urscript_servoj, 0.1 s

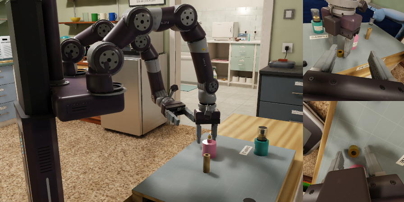R joints 9 45 29 88 0 18 -70, 447 -250 733, 0 0 -100, 88 -48 0, 50. L joints -21 60 35 74 -74 -73 -170, 409 -161 799, -3 -97 -24, -100 4 -1, 72. Torso joints 659. Base. Camera -282 -1084 1189, 48 84 -26, 86 -50 -2
servoj([0.1544, 0.7877, 0.4993, 1.5443, -0.0036, 0.3089, -1.2232]) # right
rq_move(120) # right
servoj([-0.3583, 1.0462, 0.6160, 1.2851, -1.2976, -1.2701, -2.9636]) # left
rq_move(60) # left
set_torso([0.659])
set_base([0.000, 0.000, 0.0000])

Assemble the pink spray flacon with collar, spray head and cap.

servoj([0.1544, 0.8228, 0.5063, 1.5216, -0.0037, 0.2872, -1.2225]) # right
set_base([0.000, 0.000, 0.0002])
